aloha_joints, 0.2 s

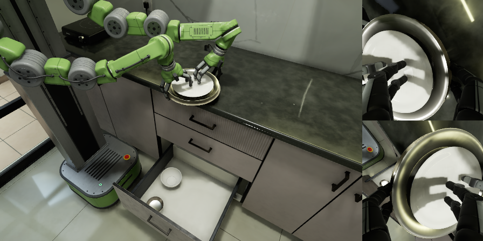R joints -42 32 32 48 153 116 126, 511 266 928, 7 35 -93, 48 81 34, 105, tips 19 -65 145, 18 56 147, -18 56 147, -18 -64 145. L joints 22 55 25 16 117 154 -27, 581 397 930, -30 -16 -94, 46 84 -28, 85, tips 18 59 147, 18 -42 148, -18 -42 148, -18 59 147. Torso joints 682. Camera 943 -399 1515, -37 59 -71, 85 53 0
[0.392, 0.960, 0.432, 0.279, 2.041, 2.682, -0.475, 0.67, 0.018, 0.059, 0.147, 0.018, -0.042, 0.148, -0.018, -0.042, 0.148, -0.018, 0.059, 0.147, -0.740, 0.561, 0.555, 0.841, 2.676, 2.029, 2.202, 0.83, 0.019, -0.065, 0.145, 0.018, 0.056, 0.147, -0.018, 0.056, 0.147, -0.018, -0.064, 0.145, 0.682]

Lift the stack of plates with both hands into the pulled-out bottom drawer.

[0.386, 0.948, 0.486, 0.246, 2.024, 2.710, -0.491, 0.66, 0.018, 0.053, 0.148, 0.018, -0.049, 0.148, -0.018, -0.049, 0.148, -0.018, 0.051, 0.148, -0.742, 0.578, 0.569, 0.835, 2.659, 2.051, 2.194, 0.57, 0.019, -0.046, 0.147, 0.018, 0.038, 0.148, -0.018, 0.038, 0.148, -0.018, -0.040, 0.148, 0.682]
